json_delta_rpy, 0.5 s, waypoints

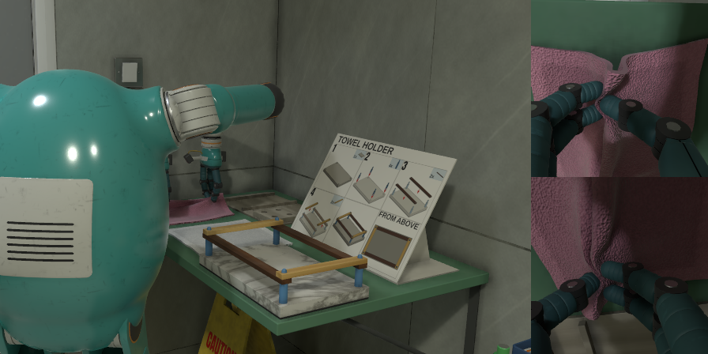R 555 -236 48, 0 1 -100, 87 49 1, 1, tips 0 -25 144, 12 -7 143, -12 -7 143. L 475 -91 49, -1 0 -100, 86 51 -1, 0, tips 0 -8 141, 12 -21 146, -12 -21 146. Base. Camera -1331 -395 507, 98 0 -21, 0 -100 3

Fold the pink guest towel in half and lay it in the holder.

{"right": {"position": {"x": -0.9, "y": 0.0, "z": 50.4}, "rotation": {"roll": 0.0, "pitch": 0.1, "yaw": 0.0}, "grip": 0.00, "thumb": {"thumb_x": 0.0, "thumb_y": 15.2, "thumb_z": -5.2}, "index": {"index_x": 0.0, "index_y": -8.6, "index_z": -4.9}, "middle": {"middle_x": 0.0, "middle_y": -8.5, "middle_z": -4.9}}, "left": {"position": {"x": -0.3, "y": -1.1, "z": 51.3}, "thumb": {"thumb_x": 0.0, "thumb_y": -11.3, "thumb_z": -7.5}, "index": {"index_x": 0.0, "index_y": 15.7, "index_z": -5.4}, "middle": {"middle_x": 0.0, "middle_y": 13.4, "middle_z": -4.3}}, "base": {"forward": 0.0, "left": -0.1, "turn_left": 0.0}}
